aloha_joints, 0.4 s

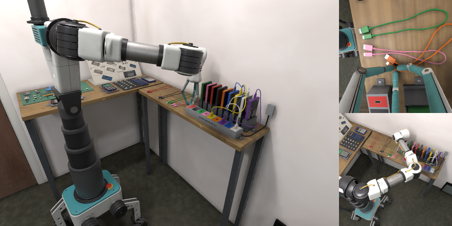R joints 79 42 -88 91 88 -85 88, 604 -214 866, -10 8 -99, 77 -63 -13, 8, tips 0 -10 199, 9 5 199, -9 5 199. Torso joints 381. Base. Camera -181 -922 1358, 58 66 -47, 75 -66 0
[1.383, 0.737, -1.536, 1.594, 1.536, -1.476, 1.534, 0.05, 0.000, -0.010, 0.199, 0.009, 0.005, 0.199, -0.009, 0.005, 0.199, 0.381, 0.000, 0.000, 0.000]

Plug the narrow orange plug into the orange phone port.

[1.388, 0.743, -1.557, 1.626, 1.538, -1.487, 1.328, 0.05, 0.000, -0.011, 0.199, 0.009, 0.005, 0.200, -0.009, 0.005, 0.199, 0.381, 0.000, 0.000, 0.000]
